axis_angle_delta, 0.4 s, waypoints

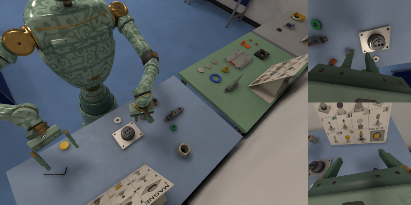R 516 -323 169, 81 12 -57, 15 -99 0, 110. L 546 47 135, -2 0 -100, -41 -91 0, 34. Base. Camera 846 -204 855, -38 42 -82, 63 77 10

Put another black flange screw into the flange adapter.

right rotation: -0.64 0.25 -0.73 0.1
left position: 1.9 10.7 1.6; rotation: 0.00 -0.01 1.00 42.5; gripper: 4.0
base: 0.0 0.0 0.0
